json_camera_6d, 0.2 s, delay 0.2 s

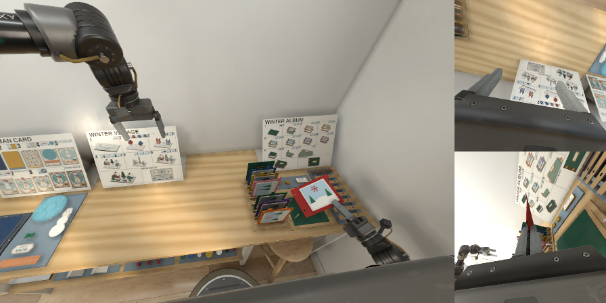R 433 207 607, -45 -67 59, 38 45 81, 4. L -282 -56 518, 0 70 72, -99 9 -9, 110. Base. Camera 713, 0 -70 -72
{"right": {"position": [0.433, 0.207, 0.607], "rotation": [0.807, -0.588, -0.058, 0.383, 0.446, 0.809], "gripper": 0.004}, "left": {"position": [-0.282, -0.056, 0.518], "rotation": [0.125, 0.712, -0.691, -0.992, 0.090, -0.087], "gripper": 0.110}, "base": [0.000, 0.000, 0.000]}

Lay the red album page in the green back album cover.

{"right": {"position": [0.426, 0.251, 0.625], "rotation": [0.939, -0.333, 0.091, 0.160, 0.654, 0.740], "gripper": 0.000}, "left": {"position": [-0.282, -0.056, 0.518], "rotation": [0.125, 0.713, -0.690, -0.992, 0.090, -0.087], "gripper": 0.110}, "base": [0.000, 0.000, 0.000]}
